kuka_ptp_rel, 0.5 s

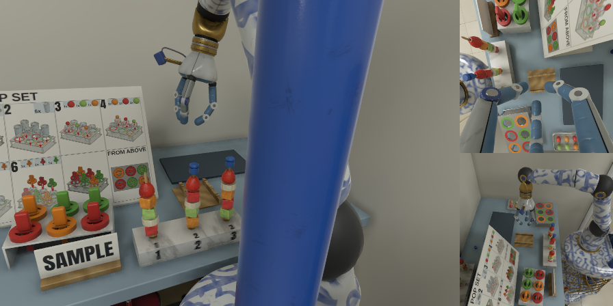R joints -27 19 -41 89 26 84 21, 492 27 223, -5 25 -97, 78 -60 -20, 32, tips 0 -24 147, 21 12 147, -21 12 146. Torso joints 474. Base. Camera -178 248 438, 82 -41 -40, -43 -90 5

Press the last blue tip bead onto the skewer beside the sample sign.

PTP_REL {A1 7.65, A2 9.02, A3 0.24, A4 -7.61, A5 13.58, A6 1.09, A7 11.95}
